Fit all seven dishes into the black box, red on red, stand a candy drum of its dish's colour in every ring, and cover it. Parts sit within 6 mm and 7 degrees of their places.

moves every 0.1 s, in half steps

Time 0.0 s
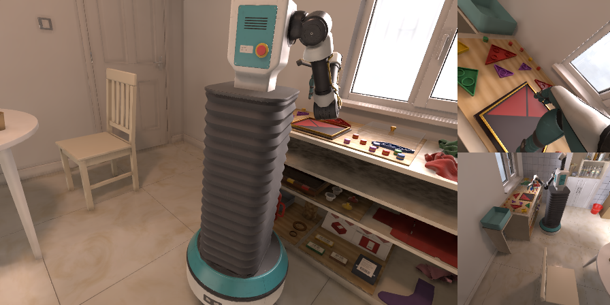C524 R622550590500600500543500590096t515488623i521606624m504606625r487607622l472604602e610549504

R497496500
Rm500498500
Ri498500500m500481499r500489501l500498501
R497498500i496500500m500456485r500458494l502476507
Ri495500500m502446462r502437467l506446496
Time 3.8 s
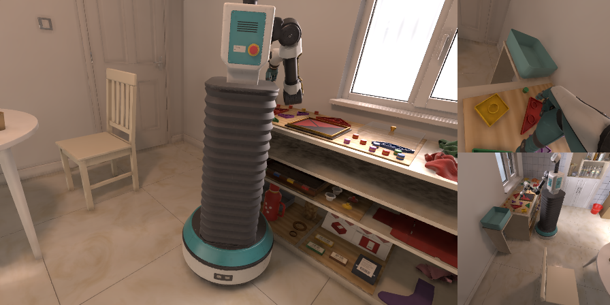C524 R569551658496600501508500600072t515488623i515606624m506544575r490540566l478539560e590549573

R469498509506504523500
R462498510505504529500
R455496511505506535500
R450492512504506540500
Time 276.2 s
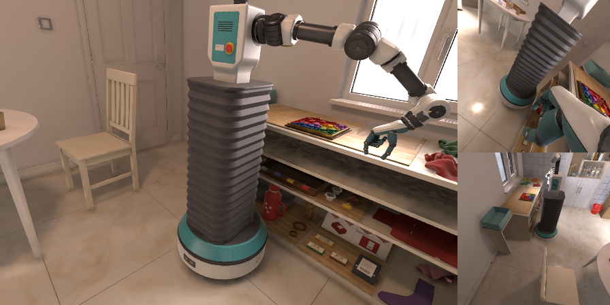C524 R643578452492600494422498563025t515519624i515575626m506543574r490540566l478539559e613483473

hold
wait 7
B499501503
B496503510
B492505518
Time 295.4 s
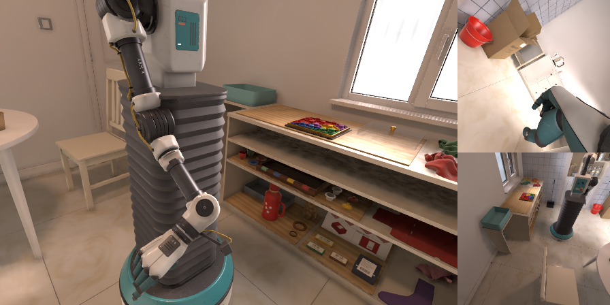C524 R460630345453588494457471415025t515519624i515575626m506543574r490540566l478539559e448555424

B500500429
B500500425
B500500421
B500500419
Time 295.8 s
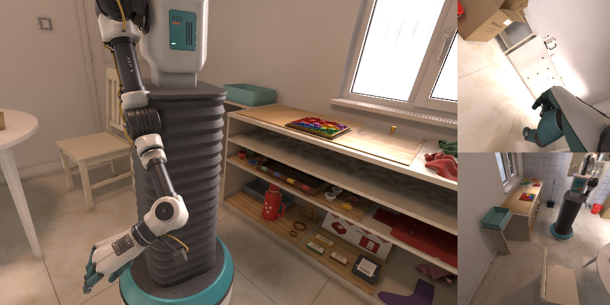C524 R432630348453588504440471426025t515519624i515575626m506543574r490540566l478539559e438555427

B500500416
B500500416
B500500417
B500500417
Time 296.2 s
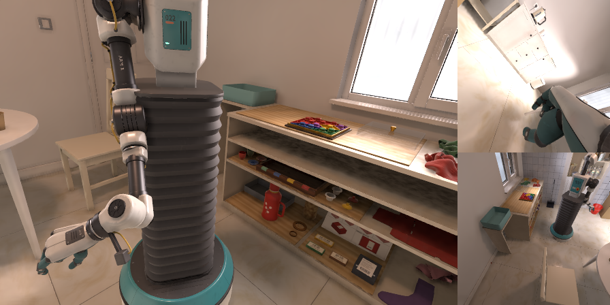C524 R402630357455588515423471443025t515519624i515575626m506543574r490540566l478539559e428555432

B500500418
B500500422
B500500427
B500500432
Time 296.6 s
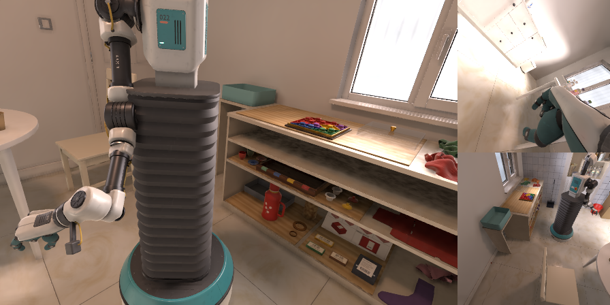C524 R377630373460588525412471462025t515519624i515575626m506543574r490540566l478539559e419555440

B500500437
B500500443
B500500451
B500500459
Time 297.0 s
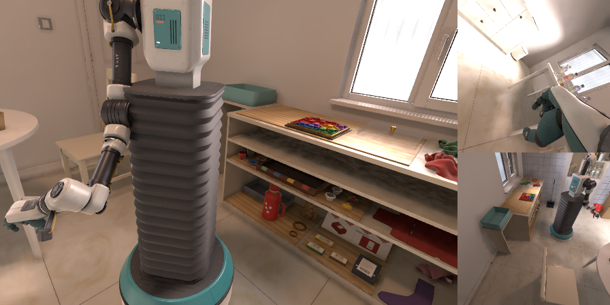C524 R362630388465588531407471478025t515519624i515575626m506543574r490540566l478539559e414555447

B500500469
B500500477
B500500486
hold
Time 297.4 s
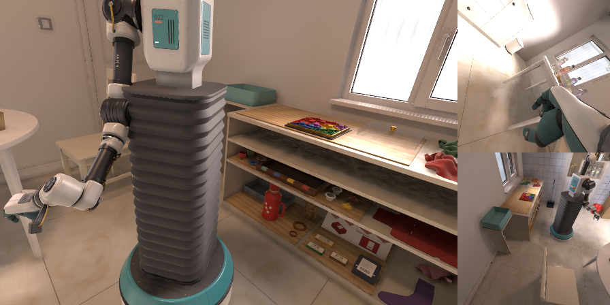C524 R356630395467588534406471485025t515519624i515575626m506543574r490540566l478539559e413555450

hold
B500500500
B500500497
B500500492
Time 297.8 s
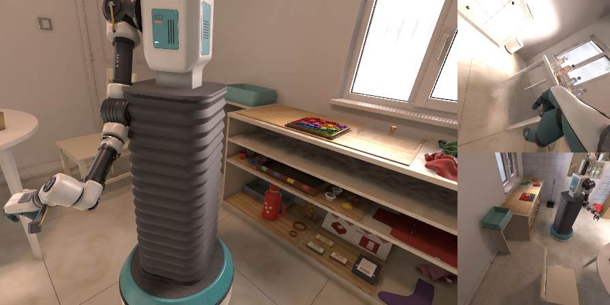C524 R356630395467588534406471485025t515519624i515575626m506543574r490540566l478539559e413555450

B500500485
B500500476
B500500468
B500500461
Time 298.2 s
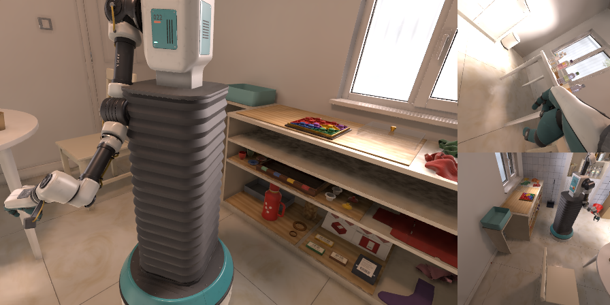C524 R351630402470588536405471491025t515519624i515575626m506543574r490540566l478539559e411555453

B500500454
B500500447
B500500441
B500500436
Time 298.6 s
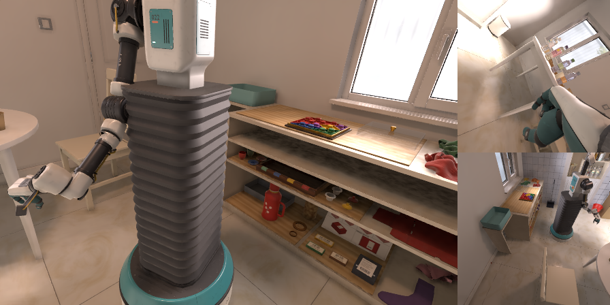C524 R342630418476588540404471505025t515519624i515575626m506543574r490540566l478539559e409555460

B500500431
B500500425
B500500422
B500500419
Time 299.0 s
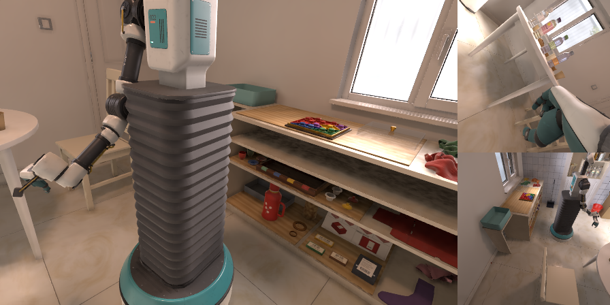C524 R333630444485588545408471526025t515519624i515575626m506543574r490540566l478539559e408555471

B500500418
B500500415
B500500414
B500500413
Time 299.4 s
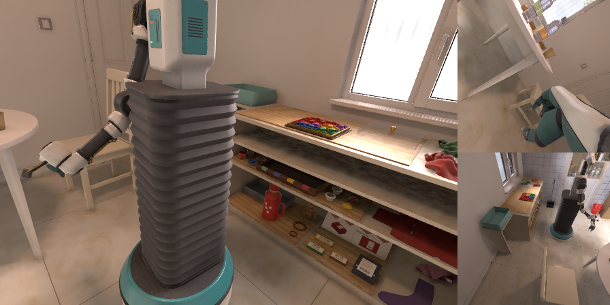C524 R330630476496588547417471548025t515519624i515575626m506543574r490540566l478539559e409555482

B500500414
B500500417
B500500419
B500500421
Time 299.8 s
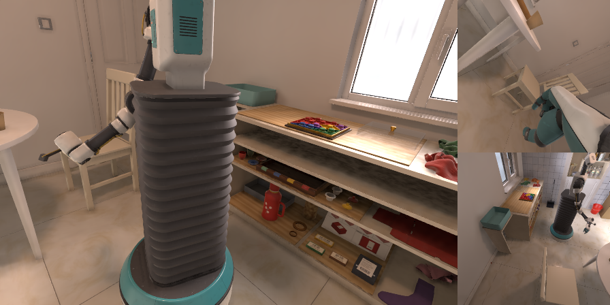C524 R335630507508588546431471567025t515519624i515575626m506543574r490540566l478539559e413555494

B500500424
B500500428
B500500434
B500500439
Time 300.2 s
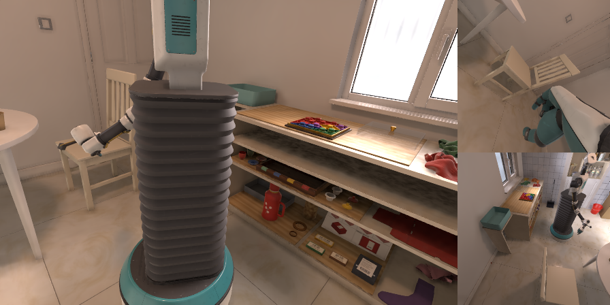C524 R343630529517588544445471578025t515519624i515575626m506543574r490540566l478539559e418555503

B500500445
B500500452
B500500459
B500500466
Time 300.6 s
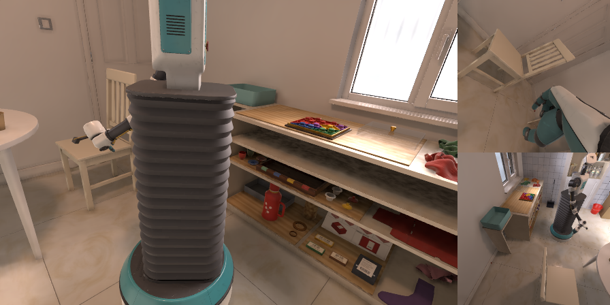C524 R355630547524588541459471587025t515519624i515575626m506543574r490540566l478539559e423555508

B500500473
B500500481
B500500489
hold
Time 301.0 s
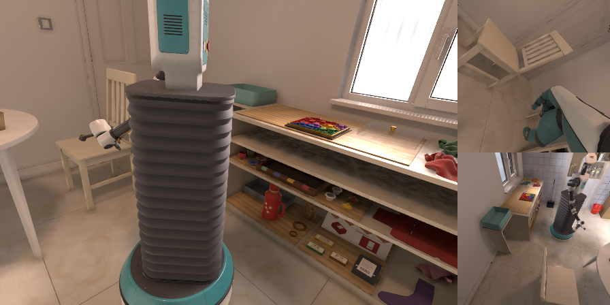C524 R360630553526588539465471589025t515519624i515575626m506543574r490540566l478539559e426555510

hold
hold
hold
B501499499
B504497495
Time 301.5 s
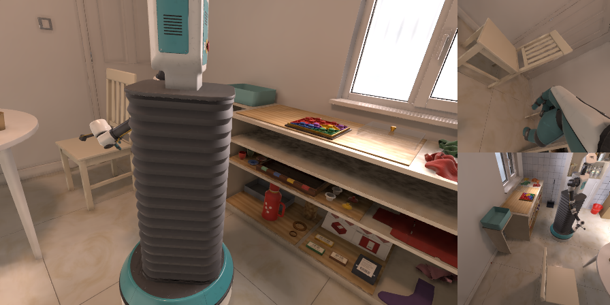C524 R360630554526588539465471589025t515519624i515575626m506543574r490540566l478539559e426555510

B508493489
B513489482
B519484475
B524480469
